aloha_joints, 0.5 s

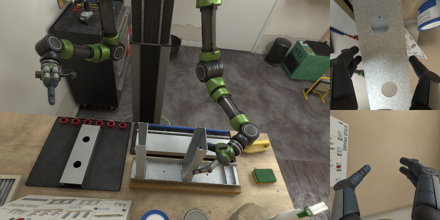R joints 37 -10 133 47 -73 -60, 526 -314 1332, 88 39 27, -35 17 92, 65, tips 0 -42 146, 12 41 147, -12 41 147. L joints 20 22 64 81 -70 153, 636 186 1091, 0 -91 -41, 97 -10 22, 110, tips 0 64 145, 12 -65 147, -12 -60 148. Torso joints 818. Base. Camera 984 -19 1801, -64 10 -76, 4 99 10
[0.349, 0.387, 1.122, 1.413, -1.228, 2.679, 0.87, 0.000, 0.064, 0.145, 0.012, -0.065, 0.147, -0.012, -0.060, 0.148, 0.652, -0.177, 2.322, 0.823, -1.271, -1.050, 0.52, 0.000, -0.042, 0.146, 0.012, 0.041, 0.147, -0.012, 0.041, 0.147, 0.818, 0.000, 0.000, 0.000]

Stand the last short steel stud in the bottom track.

[0.390, 0.409, 1.120, 1.407, -1.272, 2.693, 0.87, 0.000, 0.064, 0.145, 0.012, -0.064, 0.146, -0.012, -0.063, 0.147, 0.652, -0.177, 2.322, 0.823, -1.270, -1.051, 0.52, 0.000, -0.042, 0.146, 0.012, 0.041, 0.147, -0.012, 0.041, 0.147, 0.818, 0.000, 0.000, 0.000]
